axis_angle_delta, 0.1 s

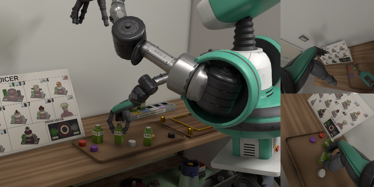R 517 -89 72, 0 0 -100, 99 15 -1, 26, tips 15 28 124, 24 69 125, 6 70 124, -10 40 62, -21 40 56. L 597 -12 493, 0 0 -100, -100 0 0, 96, tips 15 12 123, 21 -106 124, 4 -106 125, -13 -107 122, -28 -104 102. Base. Camera -231 1146 637, 45 -85 -27, -87 -48 4

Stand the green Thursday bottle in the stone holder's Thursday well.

right position: 1.1 -4.7 1.8; rotation: 0.00 0.01 -1.00 2.5; gripper: 1.1; thumb: 0.2 1.9 -0.6; index: -0.1 -1.2 -0.3; middle: 0.0 -1.0 -0.4; ring: 0.0 0.0 -0.3; little: 0.0 0.0 -0.2
left position: -0.1 -0.1 0.0
base: 0.0 0.0 0.0
